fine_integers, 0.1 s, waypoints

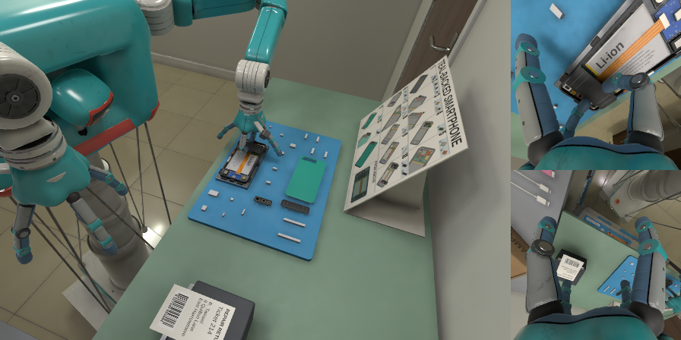R 356 -150 223, 0 0 -100, 0 100 0, 126, tips 0 -73 123, 72 0 123, 0 72 123, -72 0 123. L 321 315 35, 0 0 -100, 27 -96 0, 27, tips 0 20 111, 90 0 113, 0 -20 111, -89 0 114. Camera 692 -221 592, -38 60 -70, 81 59 6
35583,-14988,22323,-29,-31399,2,12610,0,-7255,12322,7236,0,12328,0,7237,12328,-7237,0,12328,32090,31507,3464,31099,4201,60,2672,0,2021,11134,9015,0,11338,0,-1991,11085,-8894,0,11360

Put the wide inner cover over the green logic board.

35512,-14985,22346,17,-31399,4,12610,0,-7253,12323,7235,0,12329,0,7235,12329,-7235,0,12329,31919,31667,2842,31073,4350,117,2454,0,1875,11067,9003,0,11335,0,-1832,11011,-8901,0,11352
